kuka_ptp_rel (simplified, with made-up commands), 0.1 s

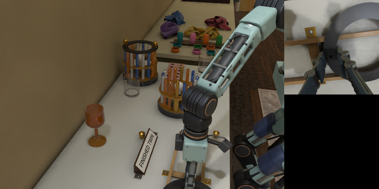R joints -54 60 3 65 -4 55 50, 388 525 31, 0 0 -100, -14 99 0, 27. Torso joints 322. Base. Camera 371 1114 669, 23 -83 -51, -96 -27 0

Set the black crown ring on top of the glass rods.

PTP_REL {A1 0.01, A2 -0.99, A3 0.02, A4 0.29, A5 0.04, A6 0.65, A7 -0.01}
GRIP(1.0)
